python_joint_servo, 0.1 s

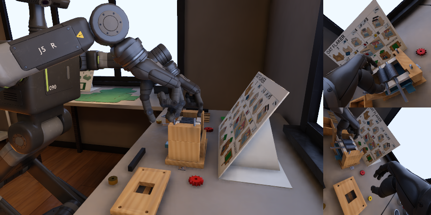R joints 92 53 -67 91 85 -73 5, 574 -252 221, 0 0 -100, 85 53 0, 26, tips 15 26 125, 24 67 125, 6 67 125, -10 40 66, -21 39 59. L joints 93 17 -82 85 51 -82 68, 602 15 148, 2 0 -100, -100 0 -2, 40, tips 14 -9 124, 15 -85 125, 7 -44 74, -10 -39 64, -21 -39 59. Torso joints 227. Base. Camera 699 -708 377, -25 93 -28, 97 25 -2
right.servo_j([1.604, 0.927, -1.167, 1.588, 1.478, -1.273, 0.082])
right.gripper.move(0.026)
right.move_thumb(0.015, 0.026, 0.125)
right.move_index(0.024, 0.067, 0.125)
right.move_middle(0.006, 0.067, 0.125)
right.move_ring(-0.010, 0.040, 0.066)
right.move_little(-0.021, 0.039, 0.059)
left.servo_j([1.622, 0.303, -1.431, 1.489, 0.897, -1.430, 1.187])
left.gripper.move(0.040)
left.move_thumb(0.014, -0.009, 0.124)
left.move_index(0.015, -0.085, 0.125)
left.move_middle(0.007, -0.044, 0.074)
left.move_ring(-0.010, -0.039, 0.064)
left.move_little(-0.021, -0.039, 0.059)
torso.move(0.227)
base.move(0.000, 0.000, 0.000)

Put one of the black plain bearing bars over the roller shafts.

right.move_thumb(0.015, 0.027, 0.125)
right.move_index(0.024, 0.066, 0.125)
right.move_middle(0.006, 0.068, 0.125)
right.move_little(-0.022, 0.039, 0.059)
left.servo_j([1.636, 0.302, -1.417, 1.488, 0.911, -1.447, 1.178])
left.move_index(0.016, -0.084, 0.125)
left.move_middle(0.007, -0.044, 0.075)
left.move_ring(-0.010, -0.040, 0.065)
